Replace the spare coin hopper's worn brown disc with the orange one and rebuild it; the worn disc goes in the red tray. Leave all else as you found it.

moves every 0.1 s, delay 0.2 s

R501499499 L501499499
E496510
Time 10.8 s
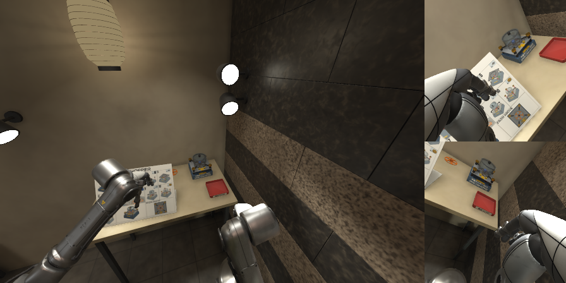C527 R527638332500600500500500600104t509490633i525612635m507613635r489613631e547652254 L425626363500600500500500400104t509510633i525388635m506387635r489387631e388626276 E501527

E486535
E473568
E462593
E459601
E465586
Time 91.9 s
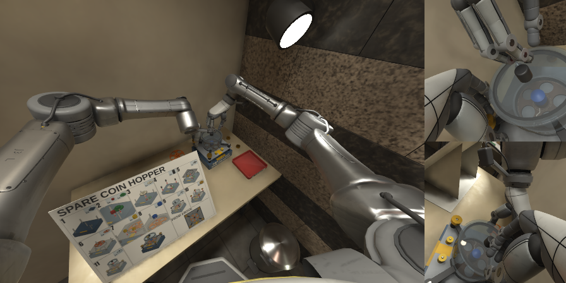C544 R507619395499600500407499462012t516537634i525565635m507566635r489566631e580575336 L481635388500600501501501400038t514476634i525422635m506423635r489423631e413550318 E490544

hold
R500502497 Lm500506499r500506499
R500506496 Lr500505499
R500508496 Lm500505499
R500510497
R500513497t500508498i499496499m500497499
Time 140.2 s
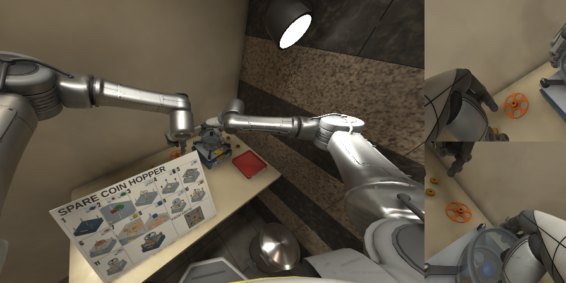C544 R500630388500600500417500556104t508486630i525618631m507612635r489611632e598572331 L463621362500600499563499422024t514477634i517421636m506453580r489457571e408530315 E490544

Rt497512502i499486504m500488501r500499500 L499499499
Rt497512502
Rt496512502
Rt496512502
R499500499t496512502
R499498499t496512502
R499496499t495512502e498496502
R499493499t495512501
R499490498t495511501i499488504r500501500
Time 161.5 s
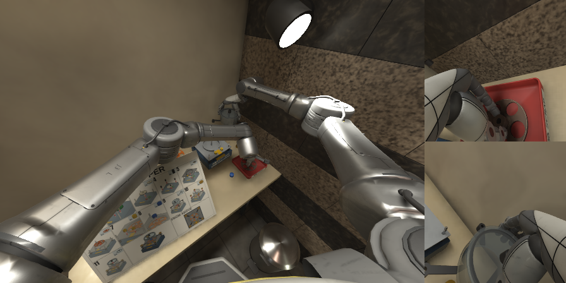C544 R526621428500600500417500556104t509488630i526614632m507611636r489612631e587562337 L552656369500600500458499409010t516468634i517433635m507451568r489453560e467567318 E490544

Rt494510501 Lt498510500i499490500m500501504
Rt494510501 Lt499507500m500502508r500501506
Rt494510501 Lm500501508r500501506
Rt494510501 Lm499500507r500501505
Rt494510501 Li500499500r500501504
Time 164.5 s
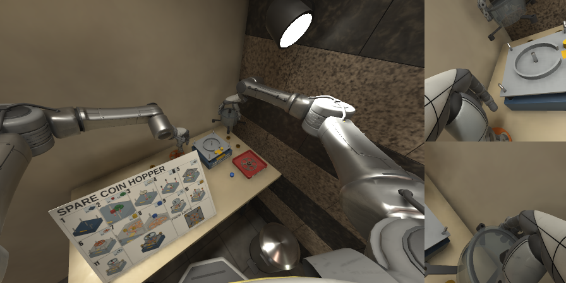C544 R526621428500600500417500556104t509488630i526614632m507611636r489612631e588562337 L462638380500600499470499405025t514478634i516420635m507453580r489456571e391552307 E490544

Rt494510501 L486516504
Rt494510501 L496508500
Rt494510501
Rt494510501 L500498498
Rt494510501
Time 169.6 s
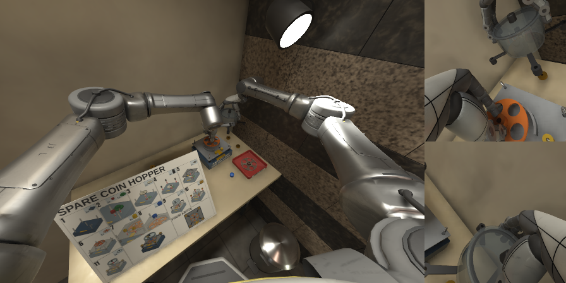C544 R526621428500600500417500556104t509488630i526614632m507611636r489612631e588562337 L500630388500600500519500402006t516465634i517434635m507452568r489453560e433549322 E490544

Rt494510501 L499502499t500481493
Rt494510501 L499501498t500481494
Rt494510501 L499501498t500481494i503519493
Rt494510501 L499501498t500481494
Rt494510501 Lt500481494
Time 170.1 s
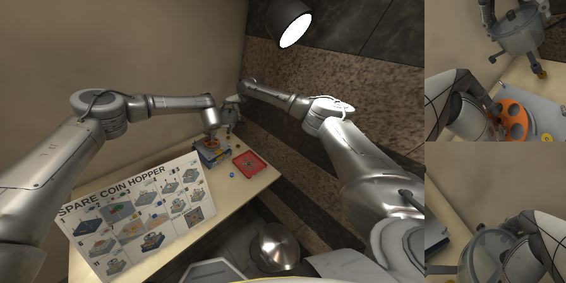C544 R526621428500600500417500556104t509488630i526614632m507611636r489612631e587562337 L500632388500600500519500402006t516465634i517434635m507452568r489453560e432550322 E490544

Rt494510501 L499501498t500481493
Rt494510501 L499503499t500481493
Rt494510501 L499504499t500481493
Rt494510501 L499504498t500481494
Rt494510501 L499503498t500481494
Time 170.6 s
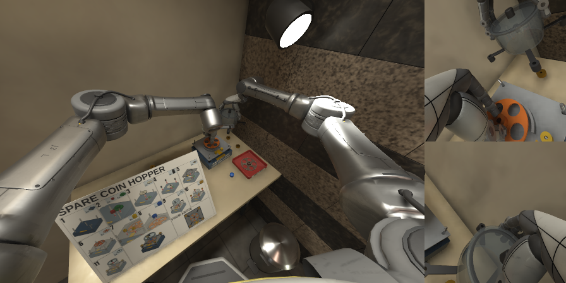C544 R526621428500600500417500556104t509488630i526614632m507611636r489612631e587562337 L500633388500600500519500402006t516465634i517434635m507452568r489453560e433551322 E490544

Rt494510501 L499503498t500481494
Rt494510501 L499504499t500481494
Rt494510501 L499504499t500481493
Rt494510501 L499504499t500481493
Rt494510501 L499504498t500481493
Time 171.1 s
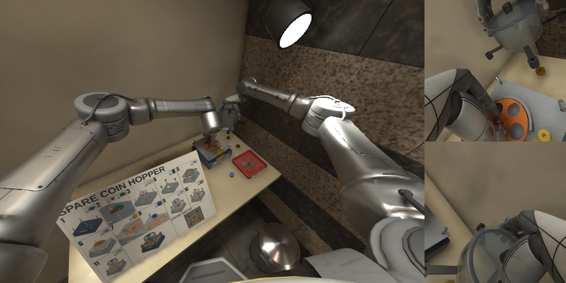C544 R526621428500600500417500556104t509488630i526614632m507611636r489612631e587562337 L500636388500600500519500402006t516465634i517434635m507452568r489453560e433552322 E490544

Rt494510501 L499503498t500481494
Rt494510501 Lt500481494
Rt494510501 Lt500481494
Rt494510501 Lt500481494
Rt494510501 Lt500481493
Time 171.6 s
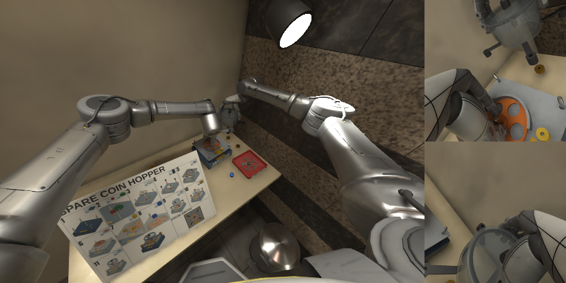C544 R526621428500600500417500556104t509488630i526614632m507611636r489612631e587562337 L500638388500600500519500402006t516465634i517434635m507452568r489453560e433553322 E490544

Rt494510501 Lt500489497i502511497
Rt494510501 Lt500499500i500501500
Rt494510501 Lt500501500i500499500
Rt494510501
Rt494510501 Lt500501500i500500499
Rt494510501 Li500499500
Rt494510501 Lt500504500i500496500
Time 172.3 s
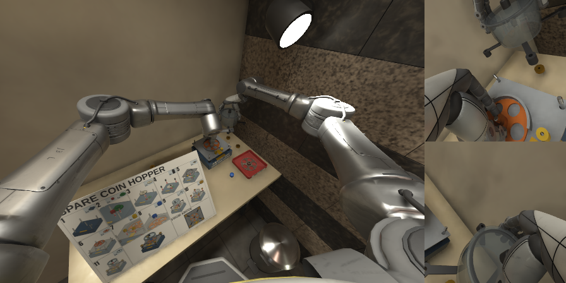C544 R526621428500600500417500556104t509488630i526614632m507611636r489612631e587562337 L500638388500600500519500402009t516467634i517432636m507452568r489453560e433553322 E490544

Rt494510501 Lt499508500i500491500m500502504r500502505
Rt494510501 Lt499510500i500490500m500503505
Rt494510501 Lm500501509r500501506
Rt494510501 Lr500501506
Rt494510501 Lm500499506r500501505
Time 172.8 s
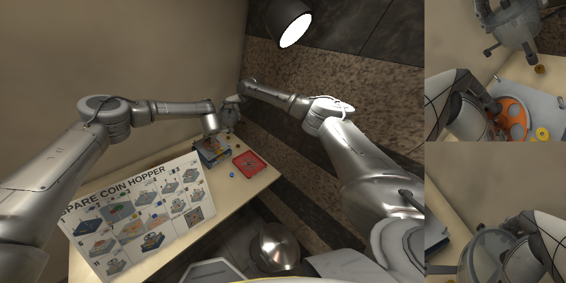C544 R526621428500600500417500556104t509488630i526614632m507611636r489612631e587562337 L500638388500600500519500402021t514475634i517423635m507454572r489455565e433553322 E490544

Rt494510501 Lr500501504
Rt494510501 Lm500500502
Rt494510501
Rt494510501
Rt494510501
Rt494510501
Rt494510501 L500494498
Rt494510501 L501483496
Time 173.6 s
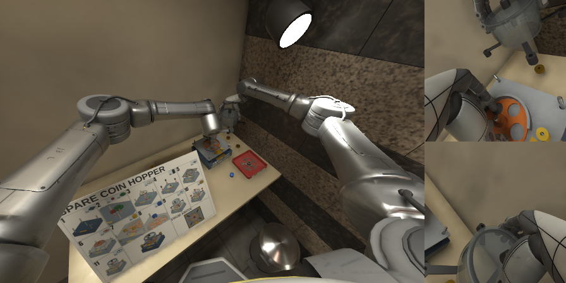C544 R526621428500600500417500556104t509488630i526614632m507611636r489612631e587562337 L500638388500600500519500402025t514478634i517421635m507453580r489456571e433553322 E490544

Rt494510501 L507475487500498500500
Rt494510501 L518476472500496500500
Rt494510501 L528485458500494500500
Rt494510501 L533495452500493501500
Rt494510501 L533508452499493501500
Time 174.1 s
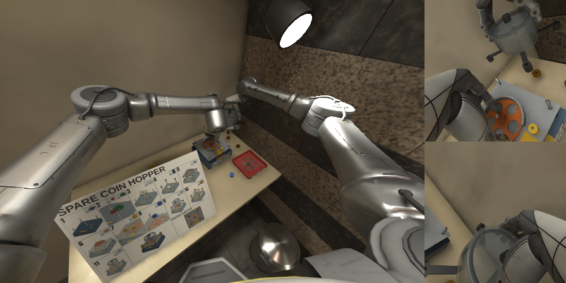C544 R526621428500600500417500556104t509488630i526614632m507611636r489612631e588562337 L505630381501600500522500403025t514478634i517421635m507453580r489456571e434548322 E490544

Rt494510501 L531521455499494500500
Rt494510501 L528531458499494500500
Rt494510501 L525534461500495500500
Rt494510501 L520532469500496500500
Rt494510501 L512527480500497500500
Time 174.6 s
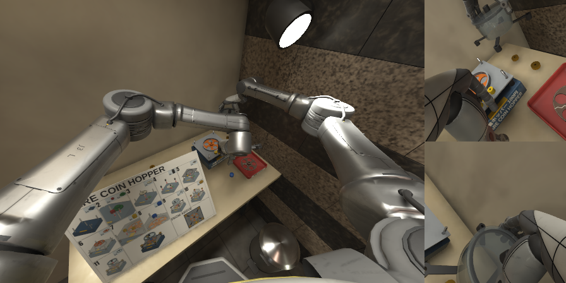C544 R526621428500600500417500556104t509488630i526614632m507611636r489612631e587562337 L521639358500600500534500406025t514478634i517421635m507453580r489456571e449551322 E490544

Rt494510501 L506519489
Rt494510501
Rt494510501 L499501498
Rt494510501
Rt494510501
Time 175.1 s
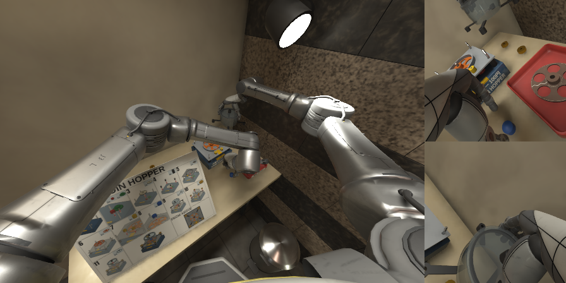C544 R526621428500600500417500556104t509488630i526614632m507611636r489612631e587562337 L526649351500600500537500407025t514478634i517421635m507453580r489456571e458559321 E490544

Rt494510501 L500503499t501497500i500503500
Rt494510501 L499511500t500496500
Rt494510501 L499517500t501490498i501509498m500500498r500500498
Rt494510501 L499517499t500499500i499502500m500500501r500501500
Rt494510501 L499512498t500495499i500505499m499500500r500500499
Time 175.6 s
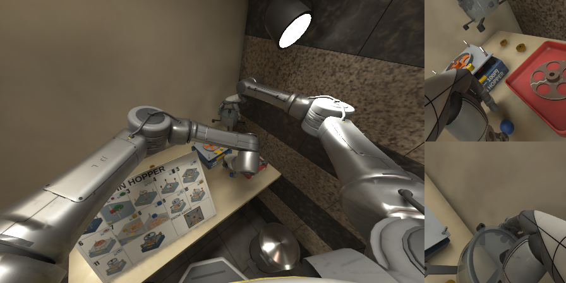C544 R526621428500600500417500556104t509488630i526614632m507611636r489612631e587562337 L526653351500600500537500407021t514475634i517423635m507453580r489456571e458561321 E490544

Rt494510501 L499505498t499503501i499497501m499500502r500500501
Rt494510501
Rt494510501 Lr500500501
Rt494510501
Rt494510501 Lt501496500i500503500
Rt494510501 Lt501494500i500505500
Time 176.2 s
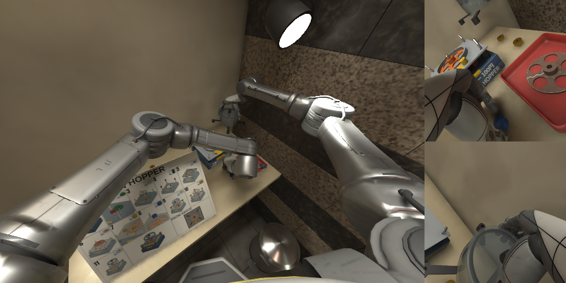C544 R526621428500600500417500556104t509488630i526614632m507611636r489612631e587562337 L526657351500600500537500407019t515473634i516424635m506453580r489456571e459564320 E490544

Rt494510501 Li500505500
Rt494510501 Lt501495500i500505500
Rt494510501 Lt501496500i500505500
Rt494510501 Lt501496500i500505500
Rt494510501 Lt500500499i500501500
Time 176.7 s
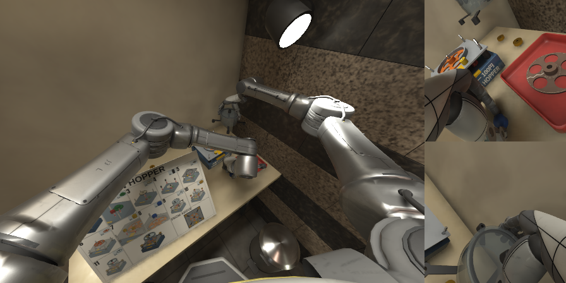C544 R526621428500600500417500556104t509488630i526614632m507611636r489612631e587562337 L526657351500600500537500407010t516467634i517430636m506453580r489457571e459564320 E490544

Rt494510501 Lt501493498i501508498m500500499r500500499
Rt494510501 Lt501486495i502515495m501500497r500500497
Rt494510501 Lt502480494i503520493
Rt494510501 Lt502481494m500500496r500500497
Rt494510501 Lt502481494m500500497r500500497
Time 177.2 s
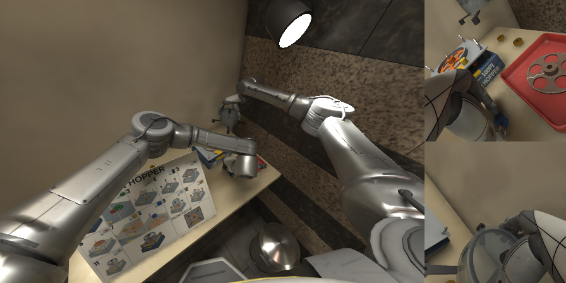C544 R526621428500600500417500556104t509488630i526614632m507611636r489612631e587562337 L526657351500600500537500407006t516465634i517432635m507453579r489456569e459564320 E490544

Rt494510501 Lt501487496i502513496m500500497r500500497
Rt494510501 Lt500492498i501508498m500500497r500500497
Rt494510501 Lt500492498m500500497r500499497
Rt494510501 L499495499t500492498m500500497r500499497
Rt494510501 L498485501t500492498m500500497r500499497e495497501
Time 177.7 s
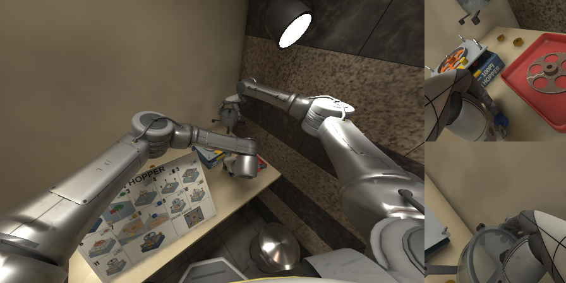C544 R526621428500600500417500556104t509488630i526614632m507611636r489612631e587562337 L526657351500600500537500407007t516465634i517432636m507453574r489456565e459564320 E490544

Rt494510501 L494474506t500491498m500500497e490489503
Rt494510501 L487466514500501500500
Rt494510501 L481461522500502500500t500491498m500499498r500499499
Rt494510501 L477458528t500491497m500499498
Rt494510501 L473462535500503500500t500491497r500498499
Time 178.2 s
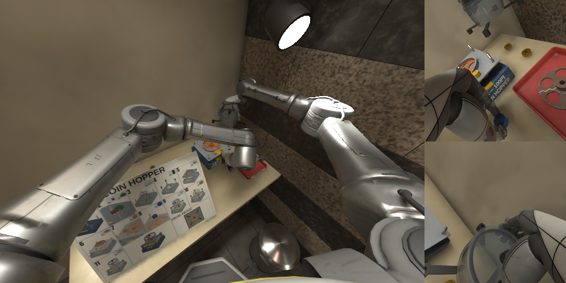C544 R526622428500600500417500556104t509488630i526614632m507611636r489612631e587563337 L522647355500600500536500407007t516465634i517432636m507453570r489455561e455560321 E490544

Rt494510501 L469471540500506500500t500491497m500499499
Rt494510501 L468481544500508500500t500492498
Rt494510501 L467490545500509500500t500492498
Rt494510501 L471497541500508499500t500491498i501510497
Rt494510501 L477499531501506499500t501488497i502512496
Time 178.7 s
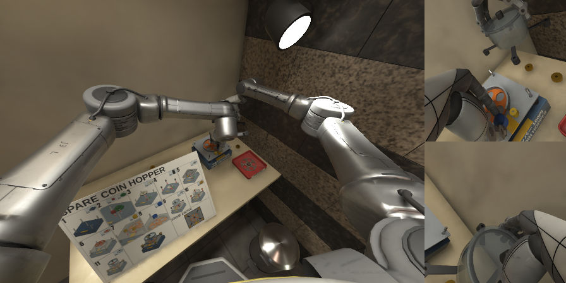C544 R526622428500600500417500556104t509488630i526614632m507611636r489612631e587563337 L508632376499600499527500404008t516465634i517432636m507451568r489453560e440548323 E490544

Rt494510501 L485500519501504500500t501486496i502514496
Rt494510501 L493499507t501484495i503515495
Rt494510501 Lt500490497i501509497
Rt494510501 L500499498t500492498i501508498
Rt494510501 Lt500492498
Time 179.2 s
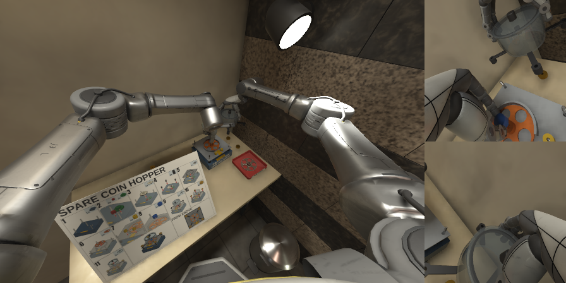C544 R526622428500600500417500556104t509488630i526614632m507611636r489612631e588563337 L500632388500600499519499402007t516465634i517433635m507451568r489453560e433549322 E490544

Rt494510501 Lt500492498
Rt494510501 L499501498t500492498
Rt494510501 L499502498t500492498
Rt494510501 L499502498t500491498
Rt494510501 L499502499t500491498
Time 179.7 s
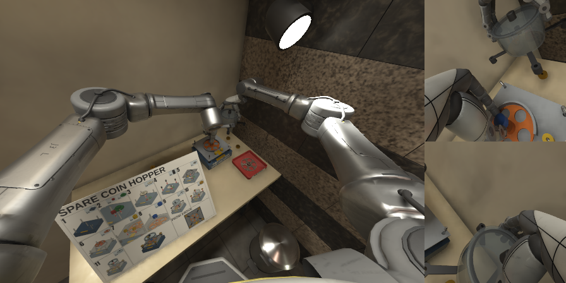C544 R526622428500600500417500556104t509488630i526614632m507611636r489612631e587563337 L500632388500600500519500402008t516465634i516432636m507451568r489453560e433549322 E490544

Rt494510501 Lt500491497
Rt494510501 L499501498t500492497
Rt494510501 L499501498t500492497
Rt494510501 L499501498t500492498
Rt494510501 Lt500492498
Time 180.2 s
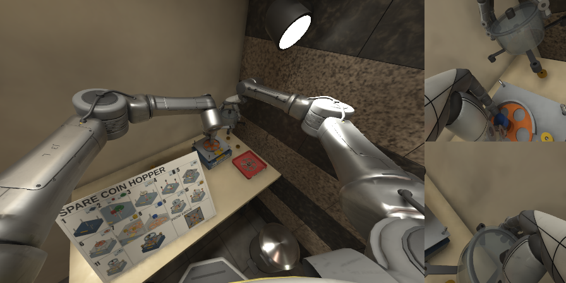C544 R526622428500600500417500556104t509488630i526614632m507611636r489612631e587563337 L500634388500600500519500402008t516465634i516432636m507451568r489453560e433550322 E490544

Rt494510501 L499501499t500492498
Rt494510501 L499502499t500492498
Rt494510501 L499502498t500492498
Rt494510501 L499502498t500491498
Rt494510501 L499502499t500491498
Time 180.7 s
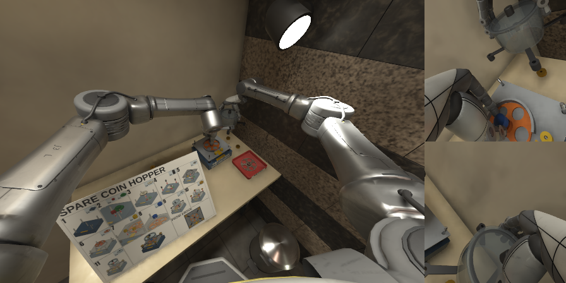C544 R526622428500600500417500556104t509488630i526614632m507611636r489612631e587563337 L500635388500600500519500402008t516466634i517432636m507451568r489453560e434551322 E490544

Rt494510501 Lt500491498
Rt494510501 Lt500491498
Rt494510501 Lt500491498
Rt494510501 Lt499491497
Rt494510501 Lt500495499i501505499
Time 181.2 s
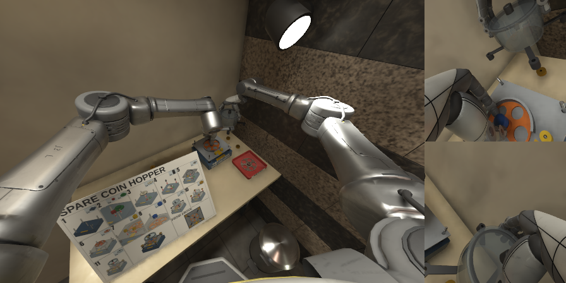C544 R526622428500600500417500556104t509488630i526614632m507611636r489612631e587563337 L499636388500600500519500402008t516466634i517433635m507451568r489453560e434551322 E490544

Rt494510501 Lt500499500i500501500
Rt494510501 Lt500501500i500499500
Rt494510501
Rt494510501 Lt500501500i500499500
Rt494510501 Li500499500
Rt494510501 Lt499504500i499495500
